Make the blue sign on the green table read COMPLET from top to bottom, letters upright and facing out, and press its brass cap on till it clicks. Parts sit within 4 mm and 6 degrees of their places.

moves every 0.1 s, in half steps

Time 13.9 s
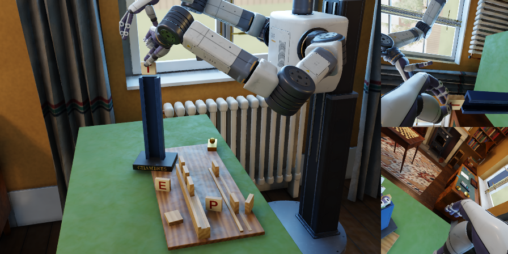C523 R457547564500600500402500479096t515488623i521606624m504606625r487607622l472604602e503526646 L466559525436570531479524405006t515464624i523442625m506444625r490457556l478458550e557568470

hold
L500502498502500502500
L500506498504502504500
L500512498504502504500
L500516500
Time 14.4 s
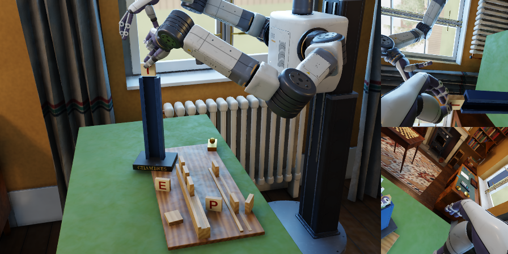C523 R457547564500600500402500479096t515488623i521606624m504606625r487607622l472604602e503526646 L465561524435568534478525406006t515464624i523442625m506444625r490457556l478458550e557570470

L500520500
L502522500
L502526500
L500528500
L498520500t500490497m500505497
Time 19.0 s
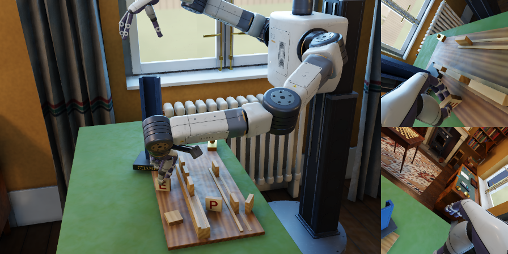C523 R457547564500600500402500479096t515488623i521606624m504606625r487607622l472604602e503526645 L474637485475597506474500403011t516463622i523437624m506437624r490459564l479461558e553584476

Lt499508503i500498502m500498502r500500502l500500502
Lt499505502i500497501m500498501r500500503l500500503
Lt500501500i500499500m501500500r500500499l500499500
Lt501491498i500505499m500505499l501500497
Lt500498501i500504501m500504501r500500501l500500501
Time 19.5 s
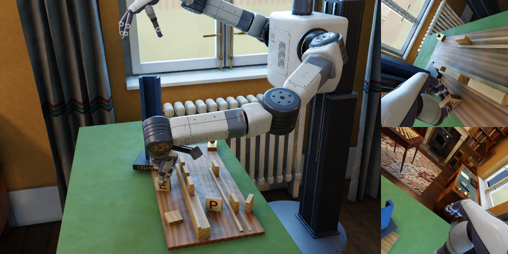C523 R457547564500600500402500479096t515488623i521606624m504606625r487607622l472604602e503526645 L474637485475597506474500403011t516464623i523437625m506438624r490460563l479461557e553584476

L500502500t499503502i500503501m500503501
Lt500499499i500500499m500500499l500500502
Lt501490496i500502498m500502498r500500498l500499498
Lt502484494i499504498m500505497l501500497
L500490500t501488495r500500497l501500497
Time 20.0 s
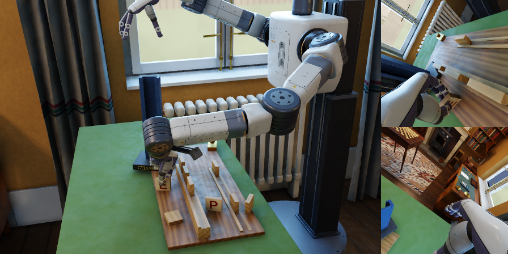C523 R457547564500600500402500479096t515488623i521606624m504606625r487607622l472604602e503526645 L473638485475597506474500403008t516462623i523439625m506440624r490460564l479460557e553584476

L500474502t501489496i499507498m500507497r500500497l501500498
L496450504l500500498e503476492
L491430511500498500500r500500497l500500498e499470492
L484410522t501489496l500500498e492462497
L479398530500496500500t501488496r499500497l500499498e484456500
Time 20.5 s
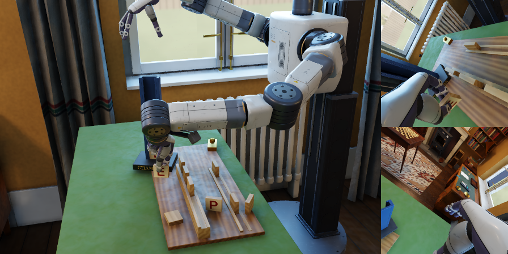C523 R457547564500600500402500479096t515488623i521606624m504606625r487607622l472604602e503526645 L472625486475597506475500403007t516462623i523439625m507440624r491460560l479461554e553579474

L473390535
L471388537500496500500
L472388539i499507498r500499499l500499498
L474390539500496500500
L474388543500496500500
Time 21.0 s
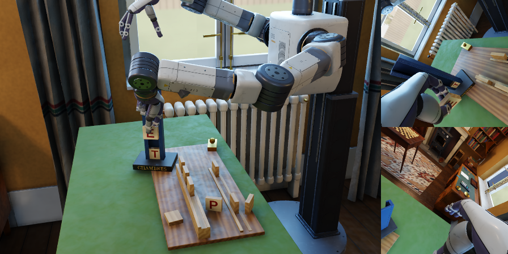C523 R457547564500600500402500479096t515488623i521606624m504606625r487607622l472604602e503526645 L465598495475597505478499402007t516462623i524439625m507440624r490459557l478459551e546567478

L476388546500496500500m499507498r500499499
L483390554500496500500e473444529
L488394559500496500500e479446528
L497400569500496500500r500498499l500499500e482450524
L505410576e490460519
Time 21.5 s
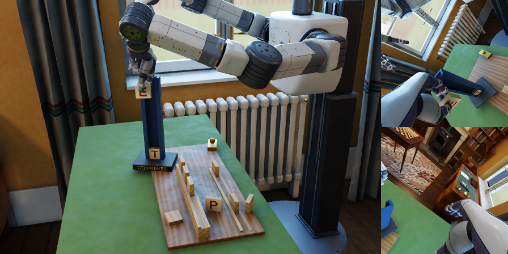C523 R457547564500600500402500479096t515488623i521606624m504606625r487607622l472604602e503526645 L462571509475597504481499402007t516462623i524439625m506440625r490458556l478458551e539554485

L513426577500496500500e495470511
L515442575
L513468557
L510492537502498500500
L506508520
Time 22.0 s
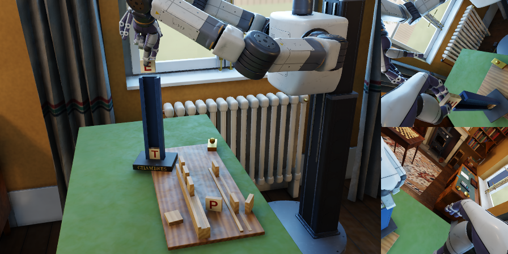C523 R457547564500600500402500479096t515488623i521606624m504606625r487607622l472604602e503526645 L465559525475597504483499401007t516462623i524439625m506440625r490457556l478458551e538550487

hold
L500504500
hold
hold
L500502500502502500500
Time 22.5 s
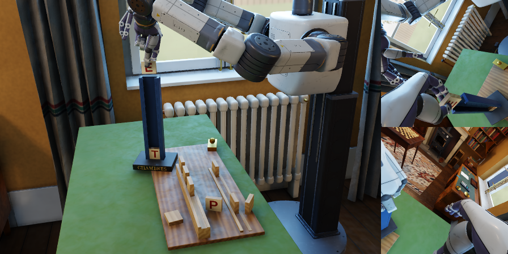C523 R457547564500600500402500479096t515488623i521606624m504606625r487607622l472604602e503526645 L465561525475597504484500401007t516462623i524439625m506440625r490457556l478458551e539551486

L500502498502504500500
L498502498502504500500
L498500498502504502500
L500502500504504502500
L500502500504504500500
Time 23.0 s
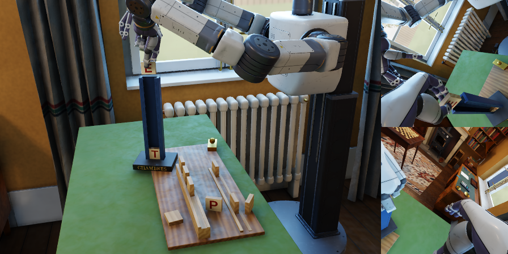C523 R457547564500600500402500479096t515488623i521606624m504606625r487607622l472604602e503526645 L465561525474596507481502402007t516462623i524439625m506440625r490457556l478458551e538552487

L500502498504504500500
L500500498502504500500
L500502500502504500500
L498502500504504500500
hold
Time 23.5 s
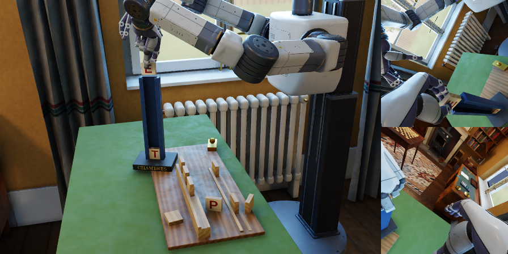C523 R457547564500600500402500479096t515488623i521606624m504606625r487607622l472604602e503526645 L464561525475596511477505403007t516462623i524439625m506440625r490457556l478458551e538552487

L498502498504504502500
hold
L500504498502504500500
L500506500502504500500
L500508500
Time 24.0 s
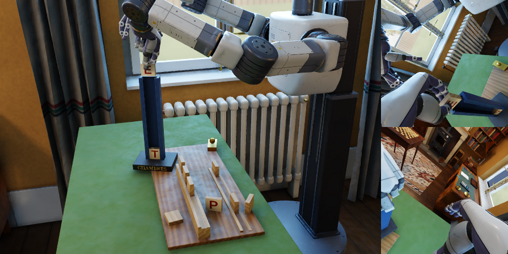C523 R457547564500600500402500479096t515488623i521606624m504606625r487607622l472604602e503526645 L464562525475596513475507404007t516462623i524439625m506440625r490457556l478458551e537553488

L500512500502502500500
L500518498
L500524500
L500526500
L500520500
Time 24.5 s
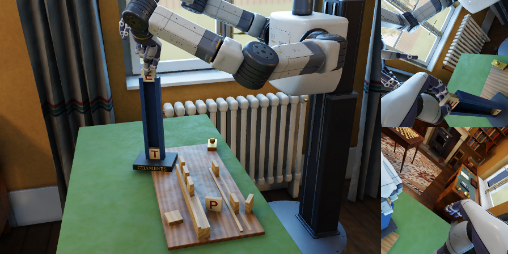C523 R457547564500600500402500479096t515488623i521606624m504606625r487607622l472604602e503526645 L464567525475596515474508404007t516462623i523439625m506440625r490457556l478458551e538556487

hold
hold
hold
Lt501493498i499504499m500503499
L500502500t500499500i500499500m500501500
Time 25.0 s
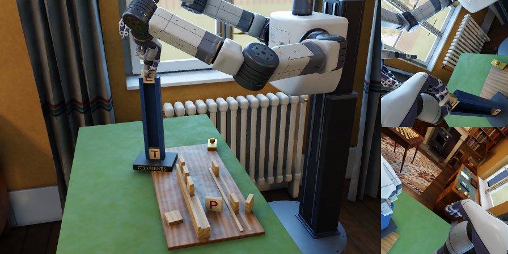C523 R457547564500600500402500479096t515488623i521606624m504606625r487607622l472604602e503526645 L464568525475596515474508404008t516463623i523439625m506440625r490457556l478458551e538557486

Lt500502500i500498500m500498500
L500500500t500504500i500496500m500496500
L500490498500498500500t500507500i500494500m500493499r500501502l500501501
L499480494500496500500t500508501i500496500m500494500r500504504l501503503
L500478478500484500500m500497500r500501505l501502506
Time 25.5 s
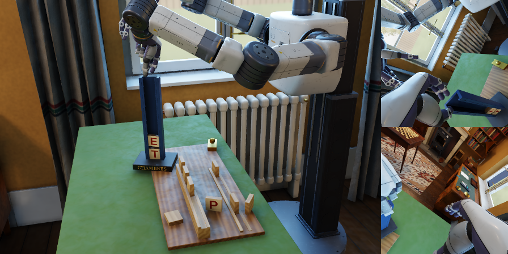C523 R457547564500600500402500479096t515488623i521606624m504606625r487607622l472604602e503526645 L464566524475596514476508403023t516471624i523433625m506433625r490459559l478460553e538556486

L500484462500472500500r500501503l501502505
L501496444498458500500t499502500r500499504l500500502e542500454
L504508435498448500500l500500502e555506443
L510526437498442498500r500500503
L519542444498440498500
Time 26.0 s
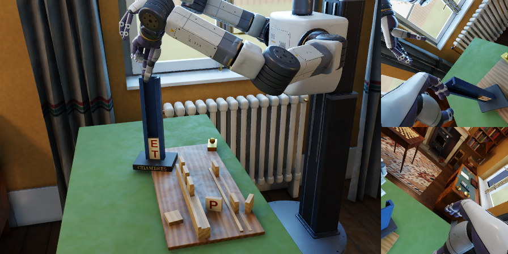C523 R457547564500600500402500479096t515488623i521606624m504606625r487607622l472604602e503526645 L465566511472596503510506401026t515473624i523433625m506433625r490459564l478461558e548557476

L524552456498440498500r500500502l500500502
L528560459500438498500r500501502
L531566465500438498500
L531570467500438498500
L531574471498438498500l501500500e575510465
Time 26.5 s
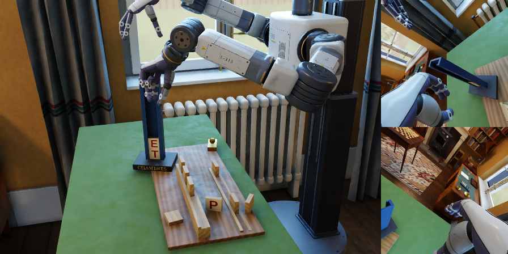C523 R457547564500600500402500479096t515488623i521606624m504606625r487607622l472604602e503526645 L472581501476596488558505419026t515473624i523433625m506433625r490460566l478461560e567564463

L531574471500438498500e570506471
L534576473500438498500e560512478
L536576472500438498500e547516485
L534578473500438498500e541514488
L531576471500438498500
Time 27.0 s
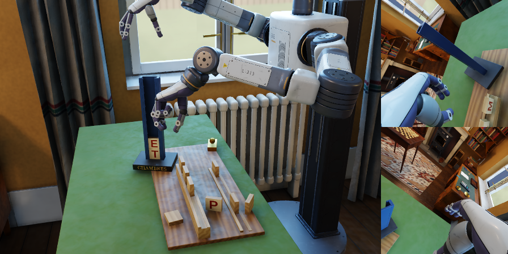C523 R457547564500600500402500479096t515488623i521606624m504606625r487607622l472604602e503526646 L481602493488597477593503463026t515473624i523433625m506433625r490460566l479461560e581567458

L531576471500436496500
L533576471500438496500
L531572471500442498500
L528564475498448498500
L520548480498460498500
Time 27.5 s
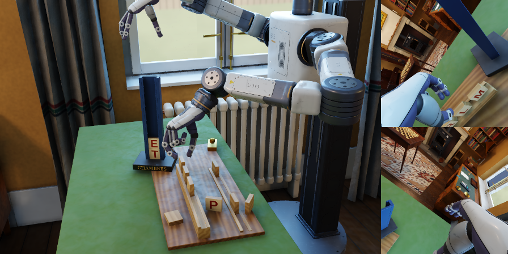C523 R457547564500600500402500479096t515488623i521606624m504606625r487607622l472604602e503526646 L489619486502597474599501510026t515473624i523433625m506433625r490460566l479461560e584571458

L513534489500472498500
L505518493500484500500
L502506498
hold
hold
L502508500500502498500t500499500
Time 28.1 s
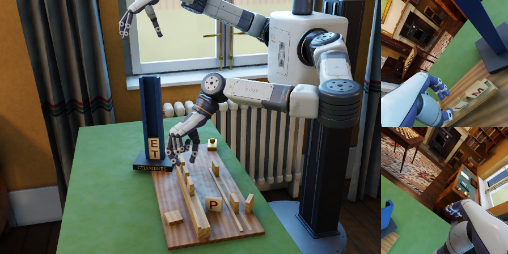C523 R457547564500600500402500479096t515488623i521606624m504606625r487607622l472604602e503526646 L490622485505597475598500520026t515473624i523433625m506433625r490460566l479461560e584573458

L502520498t501494499i500503500m500503499r500500498l500500499
L502530498500502498500t500499500i500501500m500501500r499500500l500501500
L502532498500502500500t501493498i500503499m500504499r500500499l500500499
L502528500t500500501i500501500m500500501r500500501l500500501
L500524500t500494499i500503499m500503499r500499499l500500499
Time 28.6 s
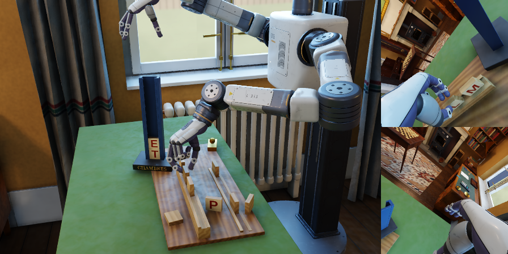C523 R457547564500600500402500479096t515488623i521606624m504606625r487607622l472604602e503526646 L491628485505597475598500518017t516468623i523436625m506436625r490460565l479461559e584575458

L500514500t499503501i500500501m500500501r500500501l500500501
L500506500t500498499i500501500m500503499r500500499l501500500
Lt500504501i500499501m500499501r500500501l500500501
hold
hold
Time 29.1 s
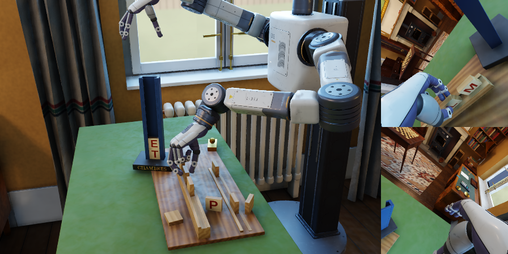C523 R457547564500600500402500479096t515488623i521606624m504606625r487607622l472604602e503526646 L491630485505597475598500518019t515470624i523436626m506436625r490460566l478461560e584576459

Lt500496500i500505500m500505500
L500502500
Li500506500m500505500
Lt500497500i500506500m500505500
Lt500502501i500506500m500505500
